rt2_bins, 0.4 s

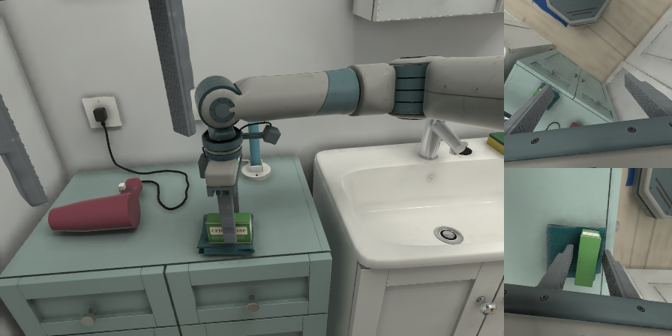R 628 -228 55, 1 0 -100, -62 79 -1, 52. L 488 8 373, 0 0 -100, 0 100 0, 128. Camera 227 117 500, 60 -62 -51, -74 -67 -6

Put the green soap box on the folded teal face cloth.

0 128 128 142 128 128 128 152 128 128 128 128 128 128 0
